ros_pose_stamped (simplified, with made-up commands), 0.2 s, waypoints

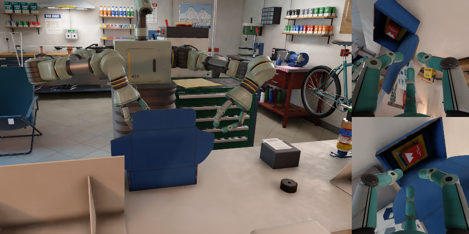R 501 -75 1056, 10 35 -93, 81 51 28, 35, tips 0 -25 146, 22 13 146, -23 13 146. L 602 200 1074, 1 -59 -81, 43 74 -53, 30, tips 0 23 147, 20 -12 146, -20 -12 147. Base. Camera 1457 -171 1393, -92 23 -30, 23 97 2
right_pose: {position: {x: 0.5011, y: -0.0747, z: 1.0559}, orientation: {x: -0.459, y: -0.869, z: -0.180, w: 0.037}}
right_gripper: {position: 0.0348}
right_thumb: {thumb_x: 0.0000, thumb_y: -0.0247, thumb_z: 0.1462}
right_index: {index_x: 0.0220, index_y: 0.0129, index_z: 0.1462}
right_middle: {middle_x: -0.0225, middle_y: 0.0129, middle_z: 0.1462}
left_pose: {position: {x: 0.6018, y: 0.1999, z: 1.0744}, orientation: {x: 0.207, y: 0.929, z: -0.299, w: 0.073}}
left_gripper: {position: 0.0300}
left_thumb: {thumb_x: 0.0000, thumb_y: 0.0230, thumb_z: 0.1468}
left_index: {index_x: 0.0197, index_y: -0.0117, index_z: 0.1465}
left_middle: {middle_x: -0.0200, middle_y: -0.0116, middle_z: 0.1466}
base: {forward: 0.0000, left: 0.0000, turn_left: 0.000}

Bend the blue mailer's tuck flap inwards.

right_pose: {position: {x: 0.5386, y: -0.1766, z: 1.1087}, orientation: {x: -0.479, y: -0.776, z: -0.361, w: 0.195}}
right_gripper: {position: 0.0116}
right_thumb: {thumb_x: 0.0000, thumb_y: -0.0140, thumb_z: 0.1422}
right_index: {index_x: 0.0086, index_y: 0.0052, index_z: 0.1402}
right_middle: {middle_x: -0.0091, middle_y: 0.0053, middle_z: 0.1401}
left_pose: {position: {x: 0.6168, y: 0.1960, z: 1.0858}, orientation: {x: 0.233, y: 0.918, z: -0.313, w: 0.069}}
left_gripper: {position: 0.0298}
left_index: {index_x: 0.0189, index_y: -0.0109, index_z: 0.1465}
left_middle: {middle_x: -0.0203, middle_y: -0.0118, middle_z: 0.1467}
base: {forward: 0.0003, left: -0.0004, turn_left: -0.001}
